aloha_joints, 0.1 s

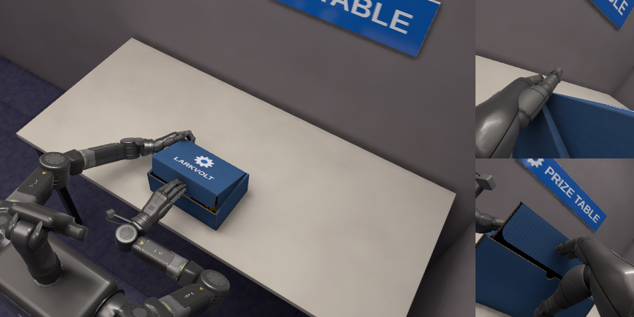R joints 51 12 -87 112 -37 -100 83, 472 29 927, 75 -5 -66, 66 -5 75, 96, tips 15 -12 123, 21 106 124, 4 106 126, -13 107 122, -28 105 102. L joints 67 27 -89 43 21 31 118, 692 109 882, 15 -93 -34, -96 -6 -27, 0, tips 65 -96 80, 23 -80 106, 4 -84 111, -13 -78 106, -32 -69 91. Torso joints 283. Base. Camera -141 -565 2297, 52 29 -81, 54 -84 4
[1.172, 0.470, -1.552, 0.754, 0.362, 0.549, 2.065, 0.00, 0.065, -0.096, 0.080, 0.023, -0.080, 0.106, 0.004, -0.084, 0.111, -0.013, -0.078, 0.106, -0.032, -0.069, 0.091, 0.895, 0.214, -1.519, 1.949, -0.645, -1.741, 1.440, 1.00, 0.015, -0.012, 0.123, 0.021, 0.106, 0.124, 0.004, 0.106, 0.126, -0.013, 0.107, 0.122, -0.028, 0.105, 0.102, 0.283, 0.000, 0.000, 0.000]

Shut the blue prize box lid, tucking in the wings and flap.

[1.170, 0.473, -1.548, 0.765, 0.364, 0.539, 2.063, 0.00, 0.064, -0.096, 0.080, 0.023, -0.080, 0.105, 0.004, -0.084, 0.111, -0.013, -0.078, 0.105, -0.031, -0.066, 0.091, 0.897, 0.213, -1.512, 1.938, -0.630, -1.725, 1.442, 0.99, 0.015, -0.012, 0.122, 0.021, 0.106, 0.124, 0.006, 0.106, 0.126, -0.013, 0.107, 0.122, -0.028, 0.105, 0.102, 0.283, 0.000, 0.000, 0.000]
